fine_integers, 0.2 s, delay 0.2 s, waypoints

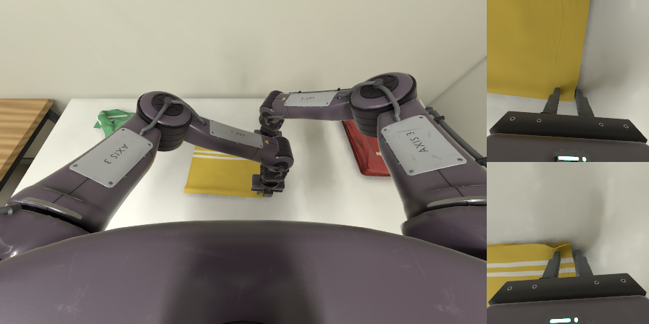R 548 -93 814, 1 4 -100, -4 -100 -4, 30. L 354 -81 813, 0 4 -100, -4 -100 -4, 30. Base. Head 0 62. Camera 120 -1 1512, 47 0 -88, 0 -100 0
54816,-9289,81399,-31042,584,-91,2977,35395,-8096,81318,-30961,605,-38,3021,0,0,0,11,10806

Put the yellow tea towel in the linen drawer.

54809,-9245,81344,-31014,571,-95,2677,35394,-7960,81051,-31033,582,3,2619,-18,76,4,10,10769
